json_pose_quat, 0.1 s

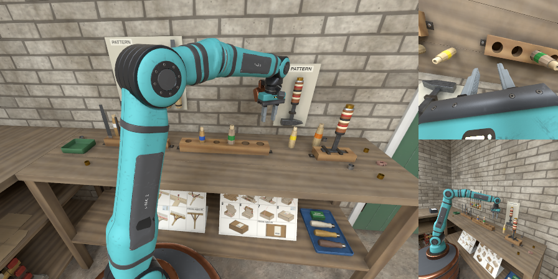R 378 -640 164, 0 0 -100, -1 100 0, 40. Camera -296 -140 507, 83 -26 -49, -31 -95 -1
{"arm": {"position": [0.378, -0.640, 0.164], "rotation": [0.000, 0.004, -1.000, -0.002], "gripper": 0.040}}

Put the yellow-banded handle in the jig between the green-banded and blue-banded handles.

{"arm": {"position": [0.361, -0.714, 0.159], "rotation": [0.001, 0.100, -0.995, -0.001]}}
